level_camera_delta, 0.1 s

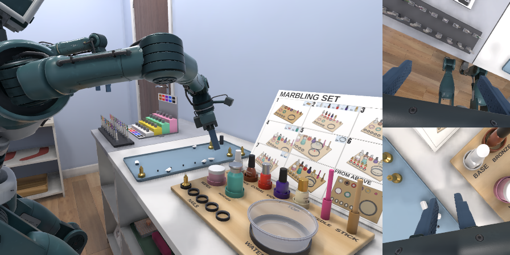R 81 245 765, 29 96 -1, 0 -1 -100, 28. L -411 72 1094, 0 100 0, 67 0 -74, 110. Base. Camera 335, 0 23 97, 100 1 0

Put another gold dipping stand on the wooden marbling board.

R531507549501471500500 L500500500 B500500500
